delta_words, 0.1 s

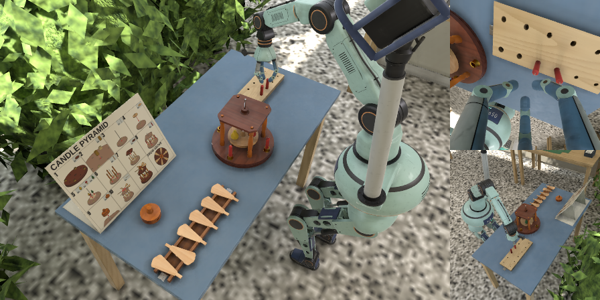R 184 1061 1323, 7 96 -26, 72 13 68, 27, tips 0 -21 147, 19 11 147, -18 11 147. Base. Camera 1186, 1 76 65, 100 -1 0

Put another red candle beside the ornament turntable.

R left 8 down 17 away 13 cw 2 open 1t500500500i500500499m500500499 B500500500
